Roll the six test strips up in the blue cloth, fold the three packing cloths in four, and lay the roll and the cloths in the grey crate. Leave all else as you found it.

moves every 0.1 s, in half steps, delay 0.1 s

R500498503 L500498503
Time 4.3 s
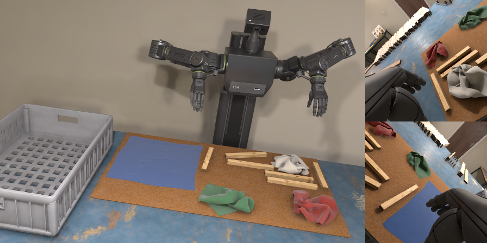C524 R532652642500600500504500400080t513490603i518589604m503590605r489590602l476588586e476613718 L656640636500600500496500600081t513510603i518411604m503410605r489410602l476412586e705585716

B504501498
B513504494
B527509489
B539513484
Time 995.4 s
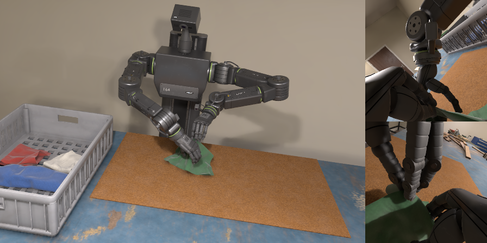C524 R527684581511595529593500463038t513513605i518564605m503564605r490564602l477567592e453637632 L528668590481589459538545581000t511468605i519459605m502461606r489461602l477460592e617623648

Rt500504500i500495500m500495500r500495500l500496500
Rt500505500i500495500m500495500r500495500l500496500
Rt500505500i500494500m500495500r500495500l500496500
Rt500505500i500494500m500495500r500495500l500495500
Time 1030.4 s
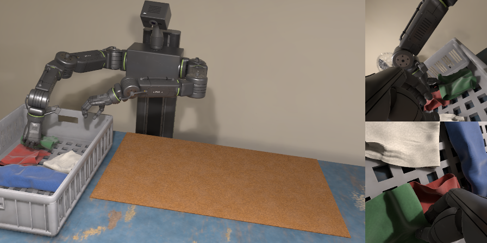C524 R369686576464581547518555419000t512532605i519543606m503543606r490538602l477540592e378623647 L423654587466594494593534516020t513477604i517445605m503444605r490443602l477442592e525624626

hold
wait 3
L505498503
L506498502
hold
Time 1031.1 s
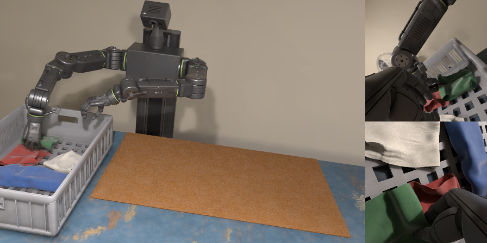C524 R369686576464581547518555419000t512532605i519543606m503543606r490538602l477540592e378623647 L422654587466594494593534516020t513477604i517445605m503444605r490443602l477442592e524624626

L503498502
hold
hold
R502486504
R503474507
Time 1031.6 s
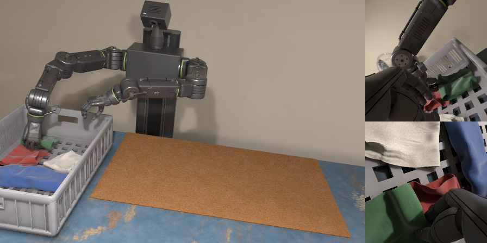C524 R369686576464581547518555419000t512532605i519543606m503543606r490538602l477540592e378623647 L422654587466594494593534516020t513477604i517445605m503444605r490443602l477442592e525624626

R503460510
R502454511
R502454514e495474507
R503454517e494468513
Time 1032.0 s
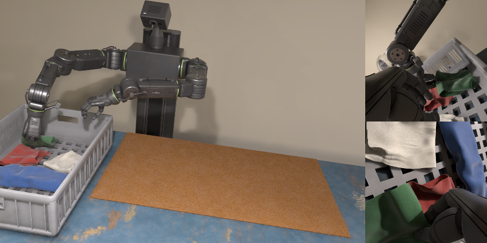C524 R369680577464581547518555419000t512532605i519543606m503543606r490538602l477540592e377620648 L422654587466594494593534516020t513477604i517445605m503444605r490443602l477442592e525624626

R503456520497500500500e486470517
R504454522
R505456523496500499500
R504456525496500499500
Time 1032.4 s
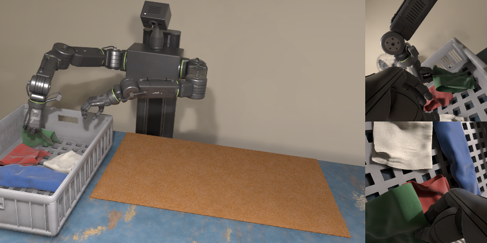C524 R369673580464581546518554418000t512532605i519543606m503543606r490538602l477540592e374615652 L422654587466594494593534516020t513477604i517445605m503444605r490443602l477442592e525624626

R504456525494500501500
R505458528494500501500
R504460532494500501500
R503464534494500501500
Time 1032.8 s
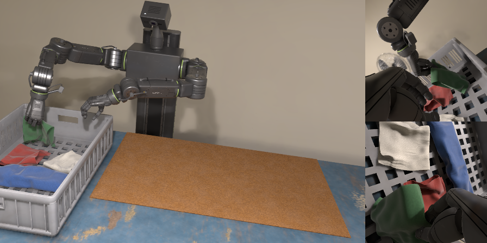C524 R370666584464583543518551416000t512532605i519543606m503543606r490538602l477540592e369610657 L422654587466594494593534516020t513477604i517445605m503444605r490443602l477442592e525624626

R503466537493500500500
R505468538493500500500
R505468538493500500500e475482539
R505470538493500500500e480478535
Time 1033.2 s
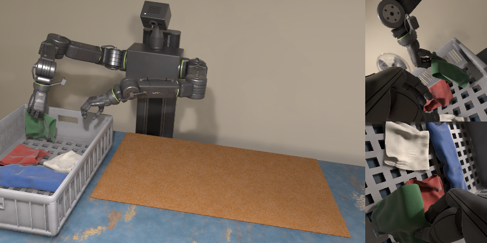C524 R370660590464584539518548414000t512532605i519543606m503543606r490538602l477540592e364607664 L422654587466594494593534516020t513477604i517445605m503444605r490443602l477442592e525624626

R504476532494500501500e486476530
R504482525494500501500e491482523
hold
R503494507
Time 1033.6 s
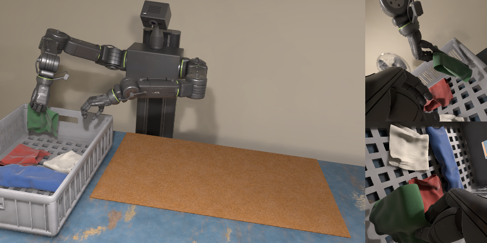C524 R370656595463586536518544412000t512532605i519543606m503543606r490538602l477540592e360604670 L422654587466594494593534516020t513477604i517445605m503444605r490443602l477442592e525624626

hold
hold
hold
hold
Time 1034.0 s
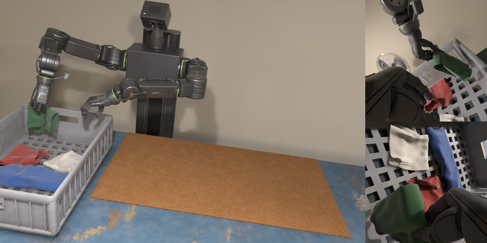C524 R370656595463586535518544412000t512532605i519543606m503543606r490538602l477540592e360603671 L422654587466594494593534516020t513477604i517445605m503444605r490443602l477442592e525624626

R503498502
hold
hold
hold
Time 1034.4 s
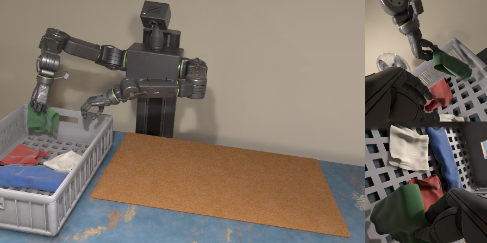C524 R371656595463586536518544412000t512532605i519543606m503543606r490538602l477540592e360603671 L422654587466594494593534516020t513477604i517445605m503444605r490443602l477442592e525624626

hold
hold
R500500510
R497504518
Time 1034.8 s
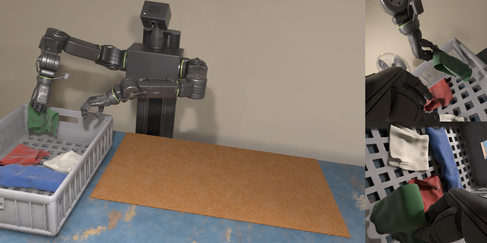C524 R371656595463586536518544412000t512532605i519543606m503543606r490538602l477540592e360603671 L422654587466594494593534516020t513477604i517445605m503444605r490443602l477442592e525624626

R494508523
R493510524
R493510524
R494510525
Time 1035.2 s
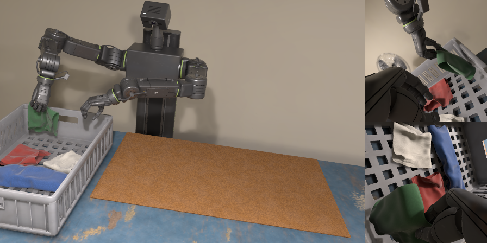C524 R369658598463586535518544412000t512532605i519543606m503543606r490538602l477540592e358604674 L422654587466594494593534516020t513477604i517445605m503444605r490443602l477442592e525624626

R495514521
R496518517503500500500
R499522509
R500524503504500501500
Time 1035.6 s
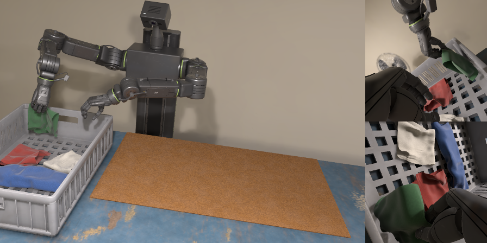C524 R368661602463586536518544412000t512532605i519543606m503543606r490538602l477540592e356606677 L422654587466594494593534516020t513477604i517445605m503444605r490443602l477442592e525624626

R502520494504500501500
R500516486506500499500
R499510480506500499500
R500508476506500499500
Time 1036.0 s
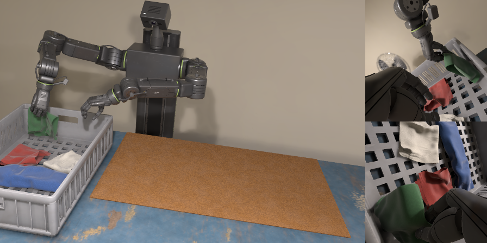C524 R368664600463585538518547414000t512532605i519543606m503543606r490538602l477540592e357607674 L422654587466594494593534516020t513477604i517445605m503444605r490443602l477442592e525624626

R500506476504500501500
R502504477504500501500e524496466
R502506477504500501500
R502508477
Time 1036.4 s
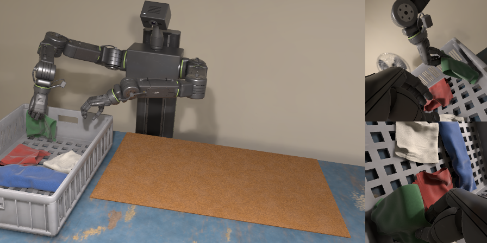C524 R367666596464583541518550415000t512532605i519543606m503543606r490538602l477540592e360607669 L422654587466594494593534516020t513477604i517445605m503444605r490443602l477442592e525624626

R500510476503500500500
R499510477503500500500
R499510480503500500500
R502508484503500500500
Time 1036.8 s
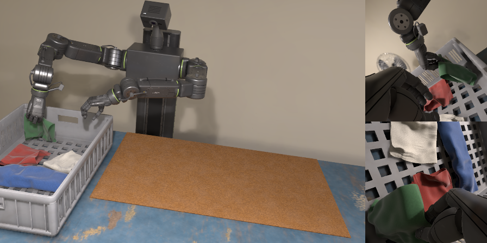C524 R367668591464583543518552416000t512532605i519543606m503543606r490538602l477540592e363608664 L422654587466594494593534516020t513477604i517445605m503444605r490443602l477442592e525624626

R503504490502500501500
hold
hold
hold
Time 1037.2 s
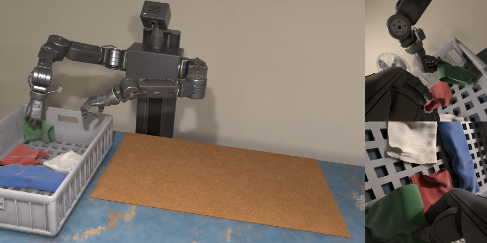C524 R367669589464582544518553417000t512532605i519543606m503543606r490538602l477540592e365609661 L422654587466594494593534516020t513477604i517445605m503444605r490443602l477442592e525624626

hold
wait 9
R501504496
R500508490503500500500
R500512483
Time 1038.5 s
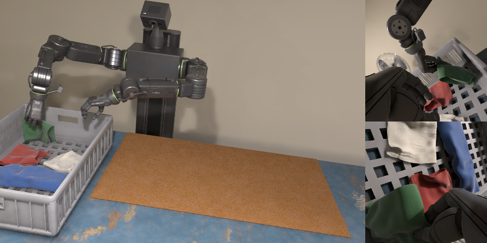C524 R367669589464582544518553417000t512532605i519543606m503543606r490538602l477540592e365609661 L422654587466594494593534516020t513477604i517445605m503444605r490443602l477442592e525624626

R501514481
R502514480502500501500
R501516481502500501500
R501516481
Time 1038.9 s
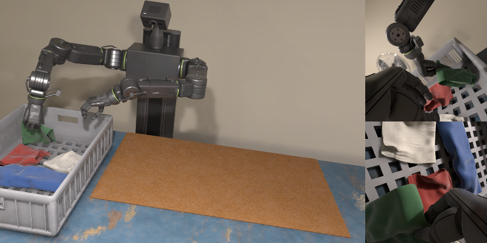C524 R367672585464581546518554418000t512532605i519543606m503543606r490538602l477540592e368611657 L422654587466594494593534516020t513477604i517445605m503444605r490443602l477442592e525624626

R501516481503500500500
R501516481
R502518484
R502518484
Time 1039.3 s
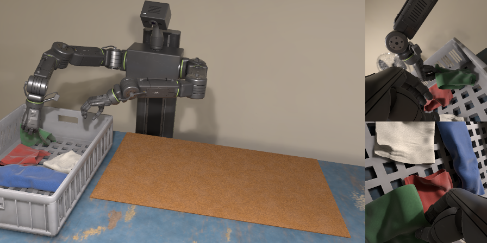C524 R366675581465581547518556419000t512532605i519543606m503543606r490538602l477540592e372614653 L422654587466594494593534516020t513477604i517445605m503444605r490443602l477442592e525624626

R500518486
R500518486
R500520486
R502520487
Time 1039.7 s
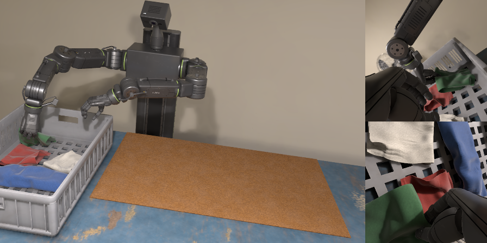C524 R366679578464581547518556419000t512532605i519543606m503543606r490538602l477540592e376617650 L422654587466594494593534516020t513477604i517445605m503444605r490443602l477442592e525624626

R501522488
R503522490
R501522491
R500520493
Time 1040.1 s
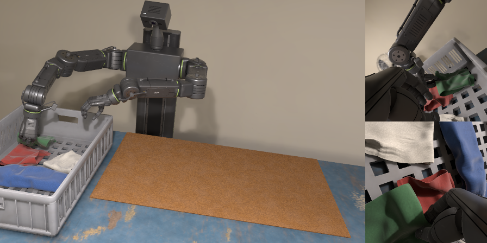C524 R366683576465581547518556419000t512532605i519543606m503543606r490538602l477540592e379621647 L422654587466594494593534516020t513477604i517445605m503444605r490443602l477442592e525624626

R501518496
hold
hold
R503498502
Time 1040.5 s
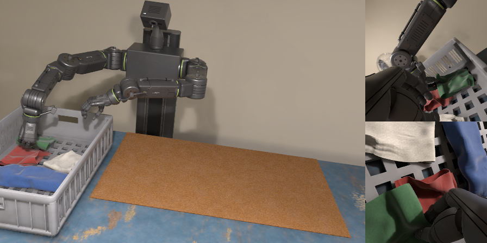C524 R366686574464581547518556419000t512532605i519543606m503543606r490538602l477540592e381624645 L422654587466594494593534516020t513477604i517445605m503444605r490443602l477442592e525624626

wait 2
R503496502497500500500t503525489m501493496
R504496498493500500500t502516494i498493497m501499498r499506501l498506501
R504494498490500500500t501498499i499508500m501512500r499516501l497519502
R505496496489500502500t501485500i499517501m501518500r499522500l500522500
